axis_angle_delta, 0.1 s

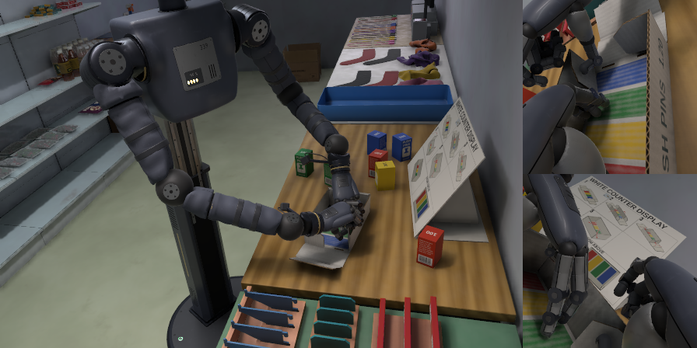R 477 183 56, 22 59 -78, 26 73 63, 29, tips 15 16 107, 16 78 108, 6 43 74, -10 40 66, -21 39 59. L 387 231 16, 3 -1 -100, -76 65 -4, 96, tips 15 10 123, 21 -106 124, 3 -102 126, -12 -107 122, -21 -38 55. Base. Camera 1106 -624 825, -68 54 -49, 67 74 -12

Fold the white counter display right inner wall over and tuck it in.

right position: 0.8 0.7 -0.1; rotation: 0.04 0.18 -0.98 1.5; gripper: 2.9; thumb: 0.1 0.0 0.0; index: 0.0 0.0 0.0; middle: 0.0 0.0 -0.1; ring: 0.0 0.0 0.0; little: 0.0 0.0 0.0
left position: -0.3 0.4 -1.6; rotation: 0.40 0.91 0.10 2.2; thumb: 0.1 -0.1 0.0; index: 0.0 0.0 0.1; middle: -0.2 -0.1 0.2; ring: -0.1 0.0 0.0; little: 0.0 0.0 0.0
base: 0.0 0.0 0.0
